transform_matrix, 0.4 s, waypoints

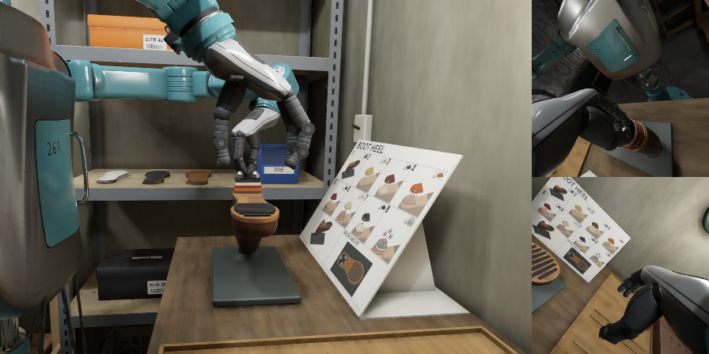R 415 -230 267, 0 0 -100, 100 -10 0, 69, tips 15 5 124, 21 89 126, 4 89 125. L 471 131 201, 0 -1 -100, 78 62 0, 7, tips 15 -33 125, 25 -55 126, 6 -54 125. Base. Camera 308 -702 314, 24 96 -15, 97 -24 2
right matrix: 0.099 0.995 0.002 0.415 0.995 -0.099 -0.001 -0.230 -0.001 0.002 -1.000 0.267; gripper: 0.069; thumb: 0.015 0.005 0.124; index: 0.021 0.089 0.126; middle: 0.004 0.089 0.125
left matrix: -0.623 0.782 0.004 0.471 0.782 0.623 -0.007 0.131 -0.008 -0.001 -1.000 0.201; gripper: 0.007; thumb: 0.015 -0.033 0.125; index: 0.025 -0.055 0.126; middle: 0.006 -0.054 0.125
base: 0.000 0.000 0.000

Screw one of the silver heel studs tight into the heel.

right matrix: 0.099 0.995 0.001 0.415 0.995 -0.099 -0.001 -0.230 0.000 0.001 -1.000 0.267; thumb: 0.016 0.004 0.124; middle: 0.004 0.088 0.125
left matrix: -0.856 0.517 0.004 0.471 0.517 0.856 0.005 0.132 -0.001 0.007 -1.000 0.204; gripper: 0.011; thumb: 0.015 -0.031 0.125; index: 0.025 -0.058 0.126; middle: 0.006 -0.058 0.126
